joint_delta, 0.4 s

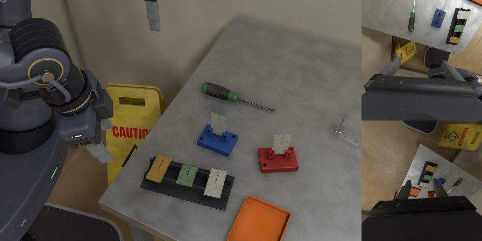R joints -46 18 -9 93 -10 70 19, 396 1 1116, 13 17 -98, -38 92 11, 56. L joints -2 5 -2 80 -20 95 -2, 399 325 1167, 0 0 -100, 0 -100 0, 110. Torso joints 496. Camera 670 -367 1663, -22 61 -76, 96 29 -4

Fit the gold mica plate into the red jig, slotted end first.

R565489530579545351308500
